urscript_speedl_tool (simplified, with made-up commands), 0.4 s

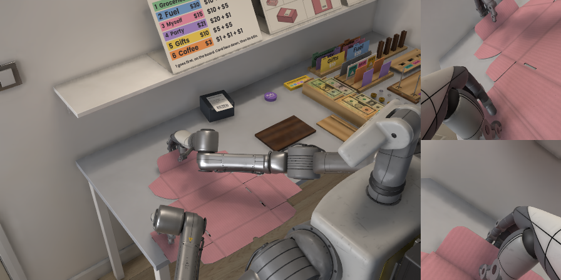R -162 1144 1314, -24 95 21, -56 -31 77, 30, tips 15 28 134, 25 74 135, 6 74 135, -11 74 131. L -169 1181 952, 0 100 0, 36 0 -93, 4, tips 16 -32 131, 19 -57 129, 7 -47 77, -11 -43 69. Base. Camera 1198, -2 63 77, 100 3 0

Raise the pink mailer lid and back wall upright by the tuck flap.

right: speedl(in_tool([0.000, -0.001, 0.000, 0.00, 0.00, 0.00]), a=5)
right: rq_move(181)
right: set_thumb([0.000, 0.000, 0.000])
right: set_index([0.000, 0.000, 0.000])
right: set_middle([0.000, 0.000, 0.000])
right: set_ring([0.000, 0.000, 0.000])
left: speedl(in_tool([0.000, 0.000, 0.000, 0.00, 0.00, 0.00]), a=5)
left: rq_move(170)
left: set_thumb([-0.007, 0.086, 0.019])
left: set_index([-0.011, -0.089, 0.025])
left: set_middle([0.000, 0.003, 0.010])
left: set_ring([0.000, 0.000, 0.008])
set_base([0.000, 0.000, 0.000])
